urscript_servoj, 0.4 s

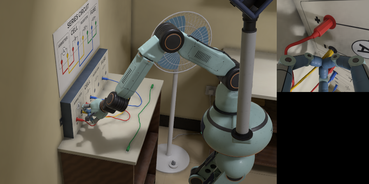R joints -29 45 96 87 -44 -22, 619 161 75, 68 -38 -62, 32 -61 72, 0, tips 0 -9 133, 5 3 130, -8 6 133. Torso joints 296. Base. Camera 86 1525 1122, 18 -82 -54, -97 -22 2
servoj([-0.4995, 0.7858, 1.6833, 1.5264, -0.7699, -0.3814])
rq_move(254)
set_thumb([0.000, -0.009, 0.133])
set_index([0.005, 0.003, 0.130])
set_middle([-0.008, 0.006, 0.133])
set_torso([0.296])
set_base([0.000, 0.000, 0.0000])

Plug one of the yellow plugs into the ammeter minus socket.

servoj([-0.4884, 0.8072, 1.6365, 1.5400, -0.7614, -0.4148])
rq_move(252)
set_thumb([0.000, 0.005, 0.122])
set_index([-0.009, -0.005, 0.118])
set_middle([0.010, -0.006, 0.116])
set_base([0.000, 0.000, 0.0002])
